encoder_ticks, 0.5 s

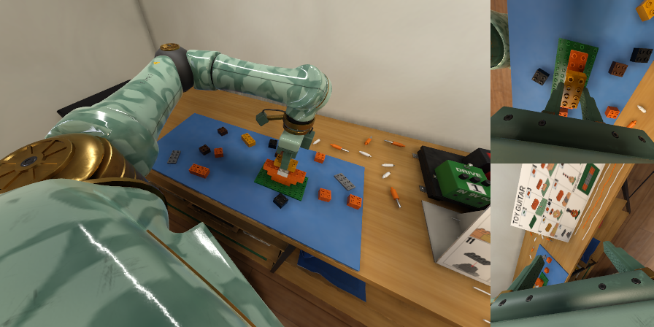R joints 77 117 -38 138 -89 70 -137, 386 -378 298, 64 19 -74, -36 -78 -51, 110. L joints 106 49 -94 115 125 -106 30, 471 211 108, 1 0 -100, 94 35 1, 31. Torso joints 236. Base. Head 47 49. Camera 164 57 466, 44 48 -76, 74 -68 0
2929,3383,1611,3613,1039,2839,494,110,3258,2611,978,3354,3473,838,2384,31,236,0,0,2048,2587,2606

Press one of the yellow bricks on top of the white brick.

2929,3383,1611,3613,1039,2839,494,110,3239,2605,974,3349,3449,851,2385,21,236,0,0,2048,2586,2606
